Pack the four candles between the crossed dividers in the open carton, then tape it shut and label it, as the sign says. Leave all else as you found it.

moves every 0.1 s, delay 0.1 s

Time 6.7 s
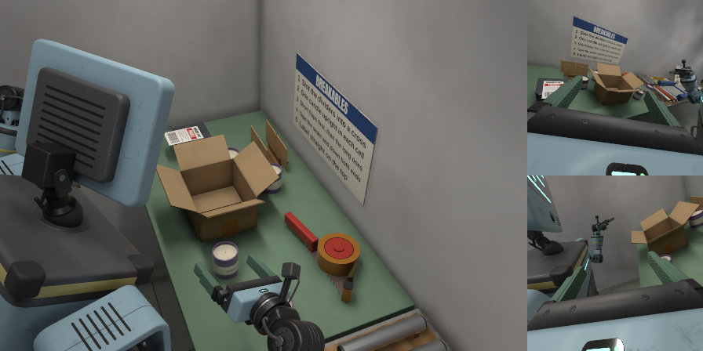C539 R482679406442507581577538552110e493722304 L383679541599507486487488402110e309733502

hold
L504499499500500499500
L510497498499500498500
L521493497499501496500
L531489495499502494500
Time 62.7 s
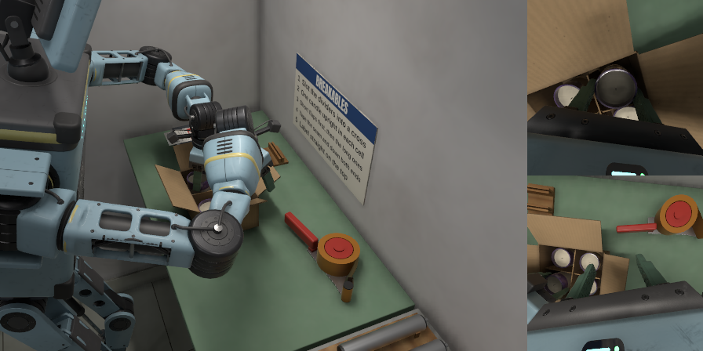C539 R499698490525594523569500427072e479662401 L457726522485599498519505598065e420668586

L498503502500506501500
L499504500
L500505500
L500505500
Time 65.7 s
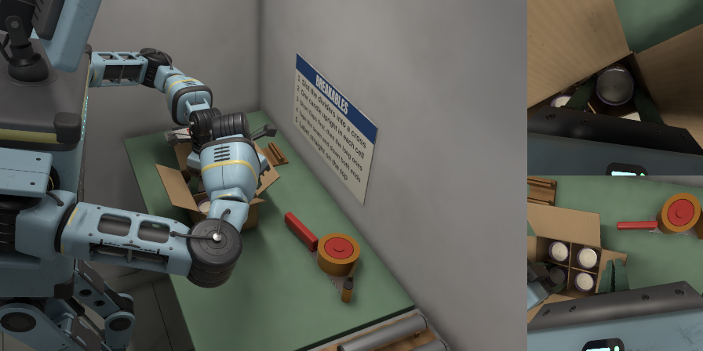C539 R496700486524593527573500432003e479663397 L456730523484599499529505595071e420669586

R472515464506482496500 L505463506500494500500
R470515463507480496500 L510462512500489501500
R473514466506482496500 L516464521501483500500
R479511473505486497500 L519469531503477498500
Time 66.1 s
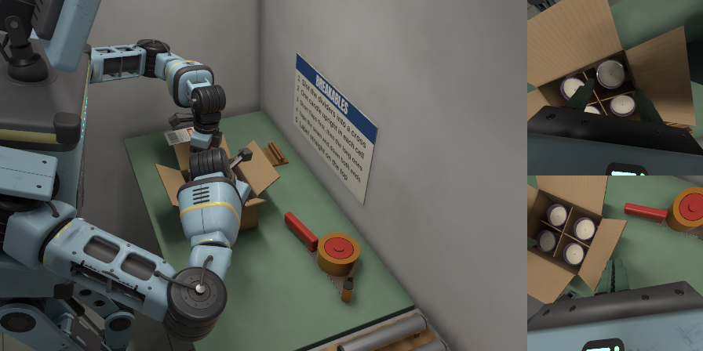C539 R484706471521588542589501454003e473669375 L459714526484599498518505598071e420663588

R485508481503490499500 L519476541505473497500
R490505488502494499500 L515483545505471497500
L509489543504474497500
L504493536502479497500
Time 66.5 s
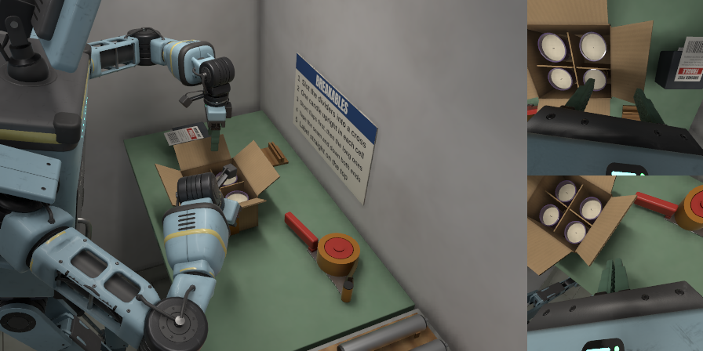C539 R479709463518585549594500466003e466670360 L466704546490600499474499597071e412655595

L501497527500485498500
L499499517500491499500
L499500507
hold
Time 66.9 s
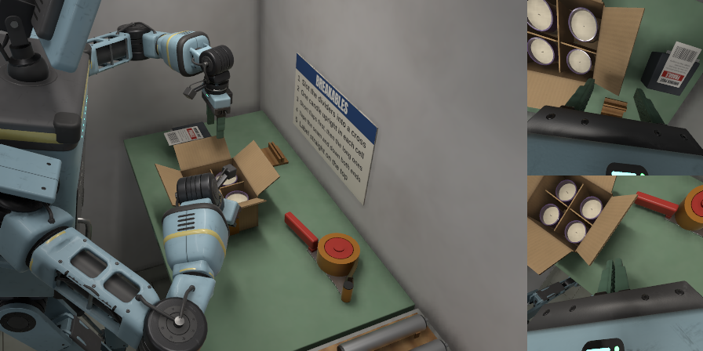C539 R479709464518586548594500466003e466670360 L466703554492600498459499591071e407654598

hold
L500500500
R500502501 L500500500500500500485
R499506503
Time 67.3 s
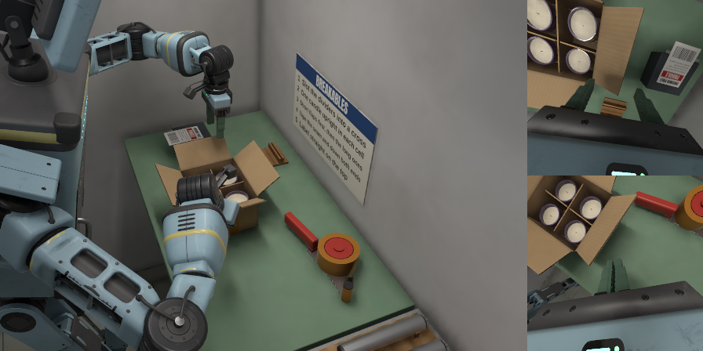C539 R479709464518586548594500465003e466670360 L466703554492600498459499591067e406654598

R498511507 L500502500e498497501
R497517512 L500506500
R497518516 L501512501
R495513519 L500522500500501500500
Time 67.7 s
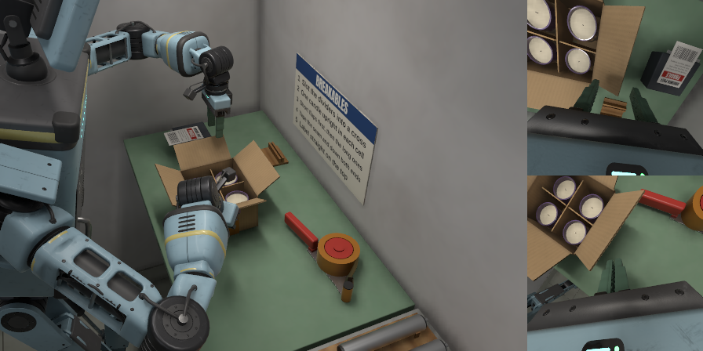C539 R478714467518586548594500465003e466673363 L466705554493600498459499591056e406653598

R494502521 L501524498
R492492521e510499522 L504521493
R490486523 L506515487
R489486526 L508506482
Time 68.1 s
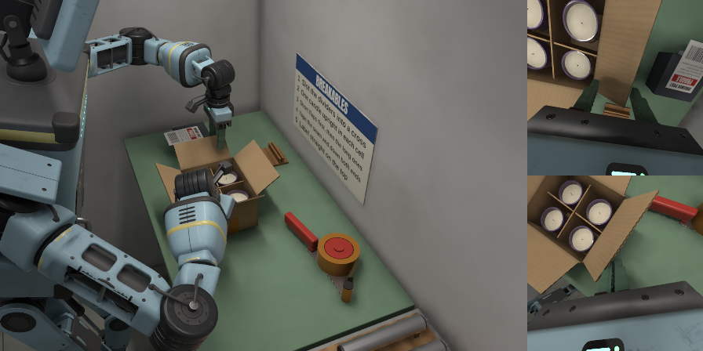C539 R475714475518586548594500465002e468676371 L467714552492600498460499592056e407657597

R488489528 L511497475498501499500
R488494528 L513494468
R489499528 L514493464
R490501526 L513492468
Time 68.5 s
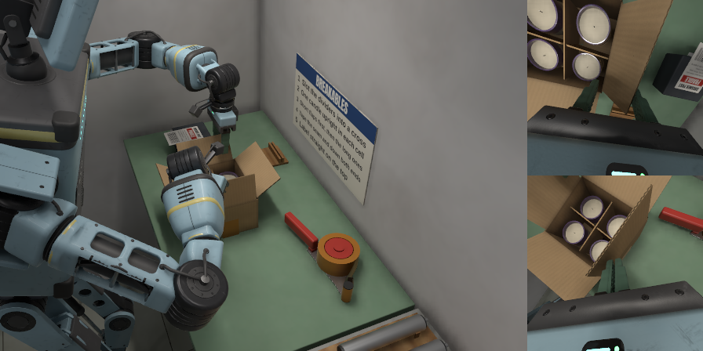C539 R470709487518586548594500466003e472676384 L471711544492600499461498592056e414658593

R489506526 L511493471
R489513524 L511495473
R490518520 L511500474
R492520515 L511506474
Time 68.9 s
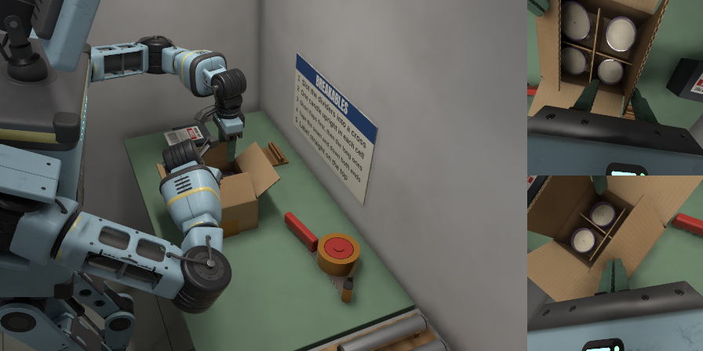C539 R466713497518586548594499465002e472679395 L476709531493600498461499592056e423659586

R495518511 L510512476
R497514506 L508518480
R498509503 L506521485
L504522490
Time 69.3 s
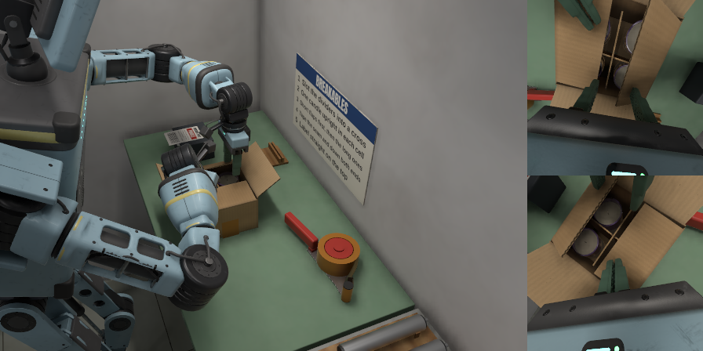C539 R464720501518586548594499465002e470683400 L480716522493600498461499592056e430663578

L503519493
L502514497
L501508499
L500504499
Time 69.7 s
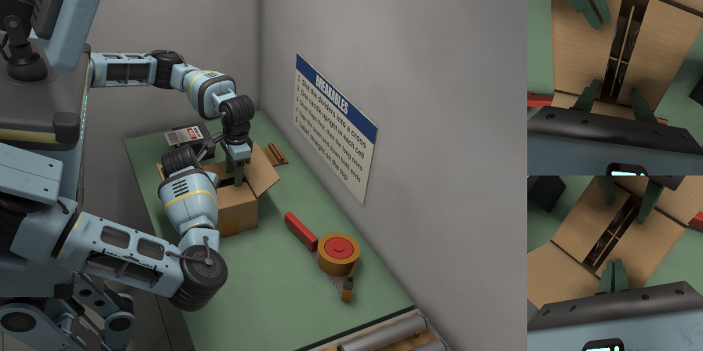C539 R464720501518586548594500465003e470683400 L481722520493600498461499592056e431666577

hold
L500502500
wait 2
R500496498
R499491497
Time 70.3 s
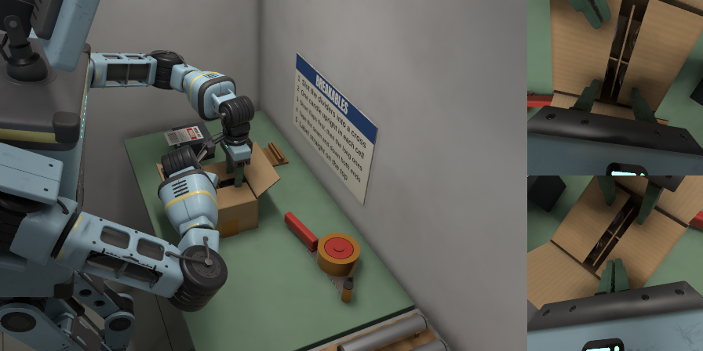C539 R464720501518586548594500466003e470683400 L481722520493600498461499592056e431666577

R498483494499501501500e506489499
R494478491497502503500
R488476487494506505500
R481477483491509508500
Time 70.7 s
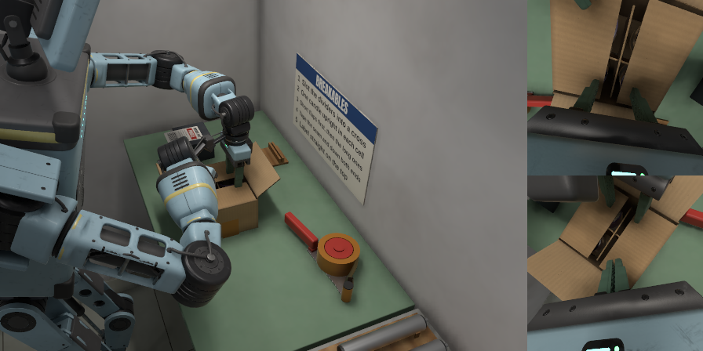C539 R462712498517588545593501463003e472679399 L481722520493600498461499592056e431666577

R471482479488513510500
R462489477486516511500e501495521
R456495478489518510500e503488521
R456499481492519507500e507479520
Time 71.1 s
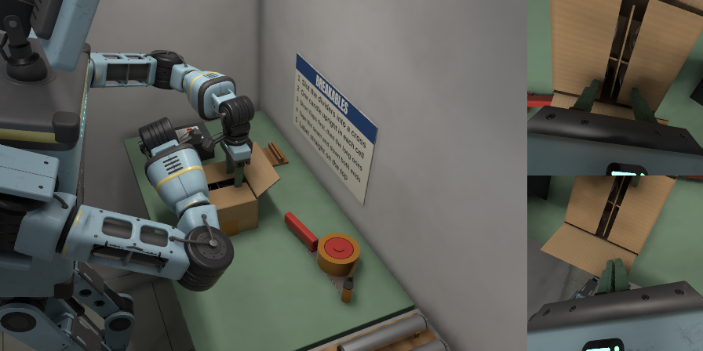C539 R446705488510596525581506441003e474675408 L481722520493600498461500592056e431666577

R463502486496519501500e506477523
R473505492499519496500e504477525
R486510498502516493500e502481523
R497514502503513493500e501485518
